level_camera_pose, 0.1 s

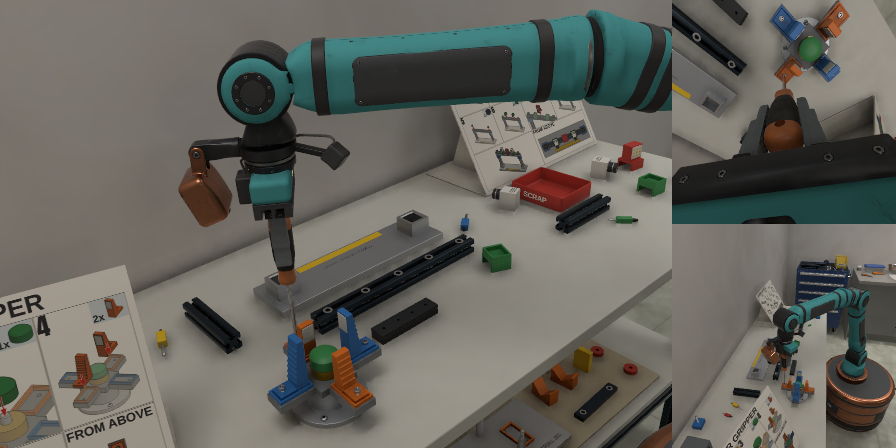R -106 405 704, 0 100 0, 4 0 -100, 31. Camera 620, -4 47 88, 100 9 0
R473601426500600500504500400031

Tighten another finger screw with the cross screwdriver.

R474599426500600500504500400022
